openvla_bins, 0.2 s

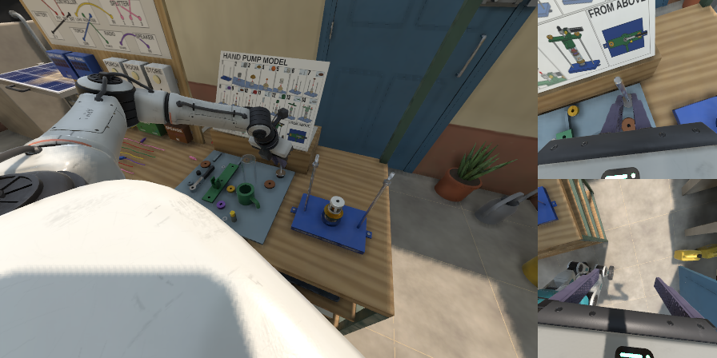R 459 242 19, 0 70 71, 71 50 -49, 128. L 43 -62 713, 26 31 91, 84 39 -37, 20. Base. Head 45 46. Camera 550, 0 -70 -71

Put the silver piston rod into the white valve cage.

128 128 128 128 128 128 255 130 130 135 128 128 128 40 128 128 128 128 128
